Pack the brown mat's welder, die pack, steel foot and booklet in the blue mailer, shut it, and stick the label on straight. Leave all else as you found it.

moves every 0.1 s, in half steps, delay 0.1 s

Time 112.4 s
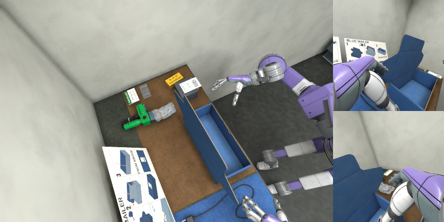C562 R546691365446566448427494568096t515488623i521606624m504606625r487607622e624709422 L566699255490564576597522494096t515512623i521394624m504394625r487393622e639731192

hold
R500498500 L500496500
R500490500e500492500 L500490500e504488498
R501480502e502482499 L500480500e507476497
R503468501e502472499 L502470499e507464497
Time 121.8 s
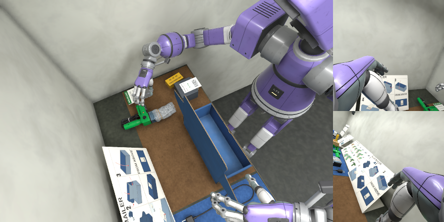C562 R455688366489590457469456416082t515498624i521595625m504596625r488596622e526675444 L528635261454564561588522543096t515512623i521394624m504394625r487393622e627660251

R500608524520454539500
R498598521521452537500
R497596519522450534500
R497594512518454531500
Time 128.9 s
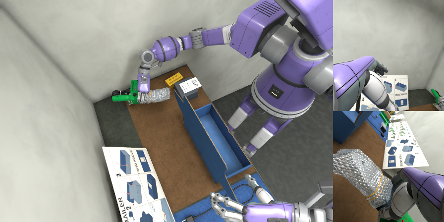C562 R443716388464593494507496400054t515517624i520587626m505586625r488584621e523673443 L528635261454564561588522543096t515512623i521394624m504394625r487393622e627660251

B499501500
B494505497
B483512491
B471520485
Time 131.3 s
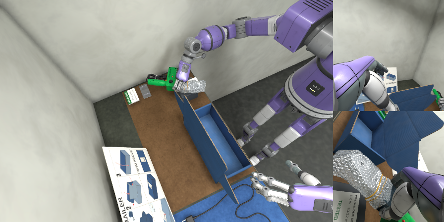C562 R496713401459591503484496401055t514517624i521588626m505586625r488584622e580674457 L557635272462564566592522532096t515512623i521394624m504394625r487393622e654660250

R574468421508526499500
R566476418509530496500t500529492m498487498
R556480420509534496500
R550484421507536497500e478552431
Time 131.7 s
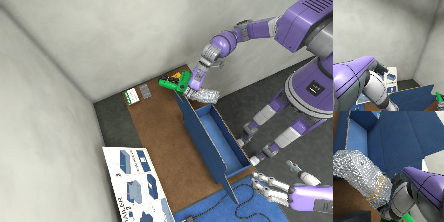C562 R510708385462591517464503407055t515517624i521588626m505586625r488584622e583678455 L557635272462564566592522532096t515512623i521394624m504394625r487393622e654660250

R543488426504538498500
R543490419502538499500
R540492414502536499500
R540492403500534500500
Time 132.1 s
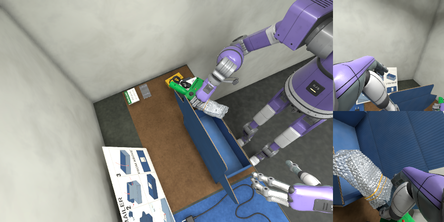C562 R520707370470591529441505420055t515517624i521588626m504586626r488584622e579689439 L557635272462564566592522532096t515512623i521394624m504394625r487393622e654660250

R537492398499532503500
R536494394497530503500
R534494395496526506500
R532496396496522506500
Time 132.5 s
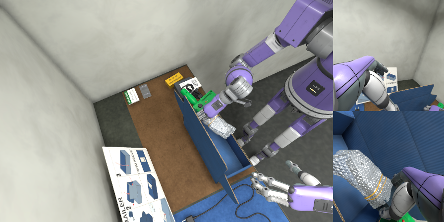C562 R528706349475591533424503436055t515517624i521588626m504586626r488584622e577697414 L557635272462564566592522532096t515512623i521394624m504394625r487393622e654660250

R529496395494522507500
R528496395494520505500
R526496403494518505500
R520496423496512506500
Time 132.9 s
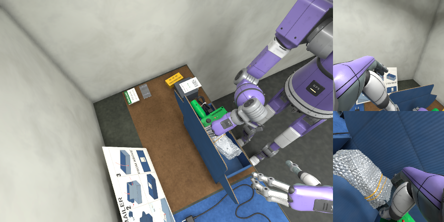C562 R534706328477592533414497449055t515517624i521588626m504586626r488584622e579698391 L557635272462564566592522532096t515512623i521394624m504394625r487393622e654660250

R515496445498508505500
R507496473499504503500
R504496489
hold
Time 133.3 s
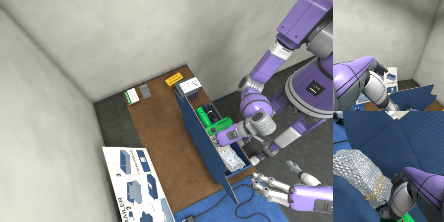C562 R536706318476591533412493454055t515517625i521588626m504586626r488584622e581696380 L557635272462564566592522532096t515512623i521394624m504394625r487393622e654660250

hold
R494508501495500504500
R485522500489502509500
R485544500489502509500
R491556500493502508500
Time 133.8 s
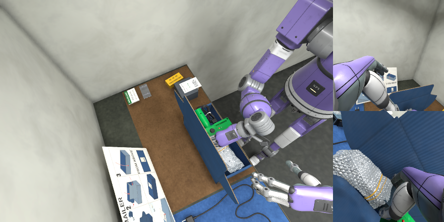C562 R535709318473592529412488454055t515517625i521588626m504586626r488584622e582698382 L557635272462564566592522532096t515512623i521394624m504394625r487393622e654660250

R496568500
R500570500e512510521
R502568499e510508517
R502568499e510508513
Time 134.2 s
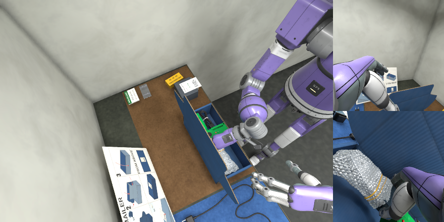C562 R533723317470592526412484456055t515517625i521588626m504586626r488584622e586701387 L557635272462564566592522532096t515512623i521394624m504394625r487393622e654660250

R502564499
R502560499
R502546499
R502538499
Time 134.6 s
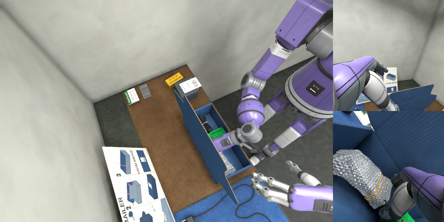C562 R533737317470592526412484456055t515517625i521588626m504586626r488584622e588702389 L557635272462564566592522532096t515512623i521394624m504394625r487393622e654660250

R502526499
R502518499
R502508499
hold
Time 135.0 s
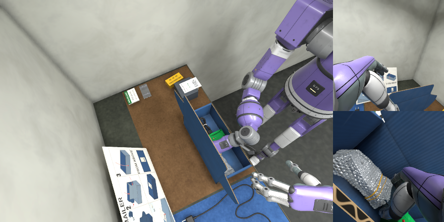C562 R533744317470592526412484456055t515517624i522588626m504586626r488585622e589702389 L557635272462564566592522532096t515512623i521394624m504394625r487393622e654660250

R501500502
Rt502529492i501492500m500486498r499495500
R501502502498500501500t501522495i500494500m500490498r499496500
R501502502t500508499i500498500m500496500r500499500
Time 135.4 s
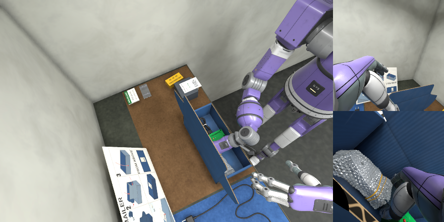C562 R533744317471592526412485456055t514518624i522588626m504586626r488585622e589702389 L557635272462564566592522532096t515512623i521394624m504394625r487393622e654660250

Rt500499500i500501500m499500500r501500500
R503498503t500498500m500501500r501501500
Rt500498500i501502501m500501500r500501500
R504496500t500498500i501503501m500502500r500502500
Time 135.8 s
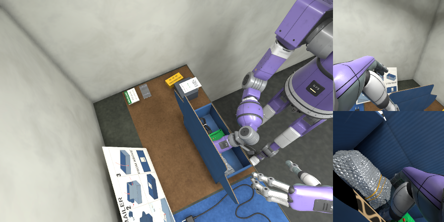C562 R534745318471592525412484456059t514515624i521589626m504589626r489587622e589703389 L557635272462564566592522532096t515512623i521394624m504394625r487393622e654660250

R504494500t500494500i500506500m500505499r500505500
R503480501t500490500i499508499r499505500
R503462501t501491500i499508498
R503438503t501495500i499504499m500499500r499499500
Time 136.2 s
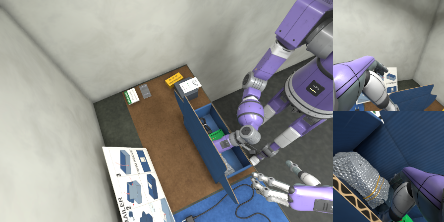C562 R534742318471592525412484456073t514507625i521598626m504593625r488593622e590703390 L557635272462564566592522532096t515512623i521394624m504394625r487393622e654660250

R506422504i500499500m500497500r500497500e485494500
R506410504i500496500m500495500
R507408506i500495500
R506410508501502502500i500496500m500498500r500499500
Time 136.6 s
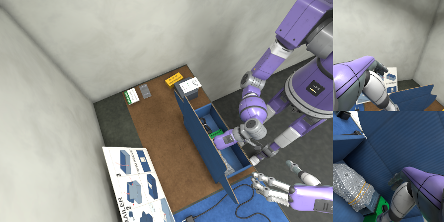C562 R535726318470592525412484456074t515504624i521597626m504590625r488590622e587702390 L557635272462564566592522532096t515512623i521394624m504394625r487393622e654660250

R501410517498504505500i500497500
R492426545489514514500i500496500
R480446577481522522500i500496500
R470470608475528522500i500496500e507512593
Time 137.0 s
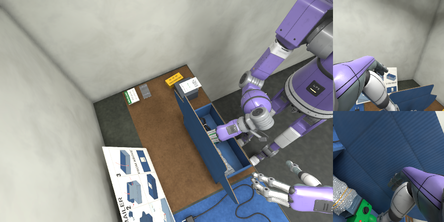C562 R535709325466591522411476462071t515504624i521592626m504589625r488590622e585701390 L557635271462564566592522532096t515512623i521394624m504394625r487393622e654660250

R461488623470530520500e513508612
R458502626467530515500e522504617
R457508624468528508500e529496614
R456510625469526503500e534488610
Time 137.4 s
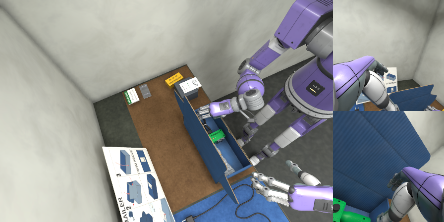C562 R526707349458590509409459489070t515504624i521589626m504589625r488590622e588703411 L557635272462564566592522532096t515512623i521394624m504394625r487393622e654660250

R456510625468524501500e536482604
R456516625466526502500e541478600
R457516623466526502500
R455516623465528500500
